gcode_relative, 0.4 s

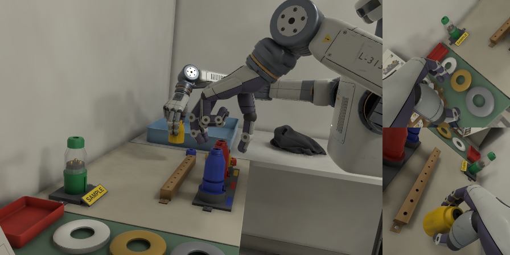R 631 -189 903, 1 -1 -100, 13 99 0, 50, tips 15 14 124, 24 78 125, 6 79 125, -10 43 56, -22 42 51. L 417 387 1032, 0 0 -100, -96 26 0, 60, tips 15 -10 124, 24 -84 125, 6 -84 125, -10 -40 66, -22 -39 59. Camera 374 938 1171, 17 -96 -21, -98 -20 9

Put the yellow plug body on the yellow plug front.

T1 G91 G1 X-72.6 Y17.7 Z16.0 A0.1 B0.1 C31.6 S35.5
